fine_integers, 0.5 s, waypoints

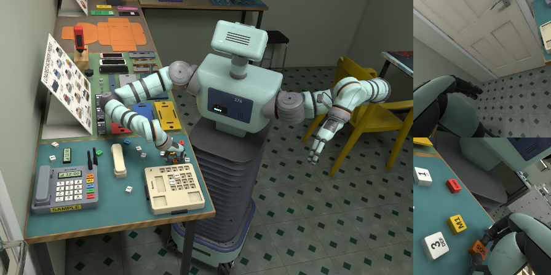R 358 -117 3, 0 0 -100, -68 73 0, 7, tips 15 25 90, 15 51 92, 6 37 56. L 378 360 274, 1 0 -100, -98 19 0, 81, tips 13 10 103, 18 -89 104, 3 -90 105. Base. Camera 1299 288 933, -76 -23 -61, -38 92 11
35758,-11736,273,-11502,29212,28,658,1464,2482,9041,1501,5108,9178,553,3693,5600,37763,36030,27350,-19913,24238,-41,8060,1269,1032,10331,1778,-8905,10425,343,-8954,10525,0,0,0

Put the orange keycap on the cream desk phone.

39503,-12044,5616,-11108,30029,-1753,0,1564,3482,8641,1702,4239,8676,555,3795,5251,37745,36006,27362,-19917,24244,-45,8060,1268,1032,10331,1783,-8904,10426,343,-8954,10525,-1,-3,-3
